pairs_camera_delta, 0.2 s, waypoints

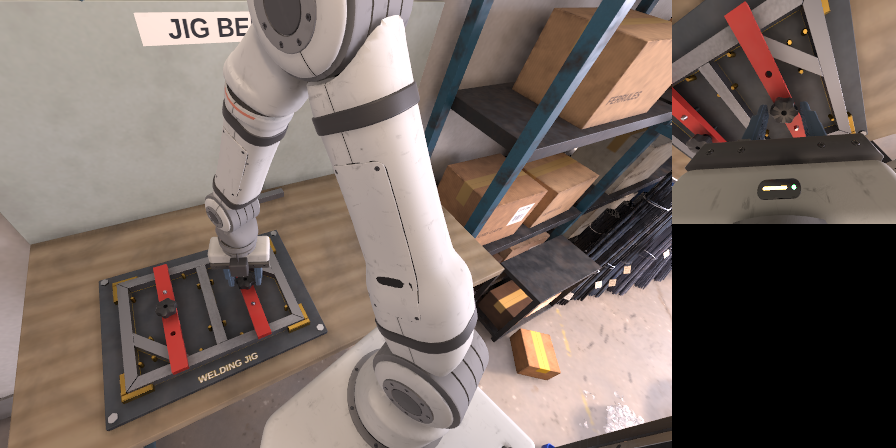R -199 121 698, -12 67 73, 99 -1 17, 46. Base. Camera 671, 12 -68 -73

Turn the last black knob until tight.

position x=+0 y=+0 z=+0 rotation rx=+3.5 ry=-20.3 rz=-21.9 | base forward=+0 left=+0 turn_left=+0.0
